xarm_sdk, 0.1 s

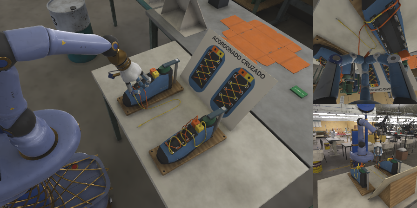R 544 -55 173, 39 -20 -90, 86 43 28, 0, tips 0 -10 133, 9 5 132, -3 3 133. Base. Camera 282 -612 856, 31 53 -79, 86 -51 0
arm.set_servo_cartesian([544.2, -55.0, 173.3, 163.0, 19.8, 110.6])
arm.set_gripper_position(3)
arm.move_thumb(0.0, -10.3, 132.8)
arm.move_index(8.9, 5.3, 132.2)
arm.move_middle(-2.9, 2.7, 132.7)
base.move(0.0, 0.0, 0.0)

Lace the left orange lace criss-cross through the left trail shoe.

arm.set_servo_cartesian([539.9, -19.7, 195.9, 150.9, 16.6, 90.8])
arm.move_thumb(0.0, -6.7, 130.8)
arm.move_index(5.0, 3.2, 129.4)
arm.move_middle(0.9, -0.4, 128.9)
base.move(0.0, -0.1, 0.0)
